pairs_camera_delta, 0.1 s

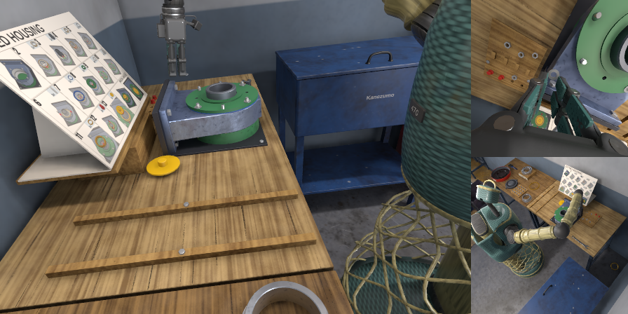R -183 -273 883, -5 85 53, 28 52 -81, 17. Base. Camera 1266, -9 -83 -55

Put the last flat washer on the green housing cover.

position x=+34 y=+26 z=-22 rotation rx=-0.7 ry=-4.5 rz=-3.8 grip=-2 | base forward=+0 left=+0 turn_left=+0.0
